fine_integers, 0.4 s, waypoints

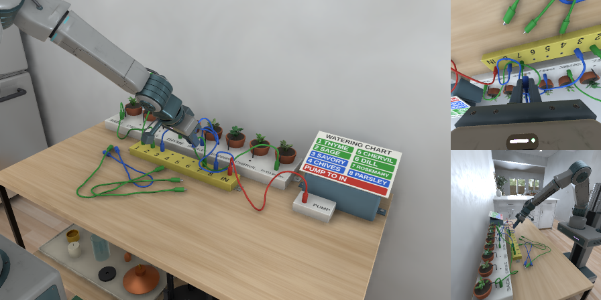R 659 -73 127, 58 -8 -81, 16 99 1, 12. Base. Camera -75 -588 625, 75 42 -51, 51 -86 4
65940,-7305,12692,2041,25087,-461,1215,0,0,0

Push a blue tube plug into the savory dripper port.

73834,-9923,11796,1965,24887,-493,0,13,-1,3
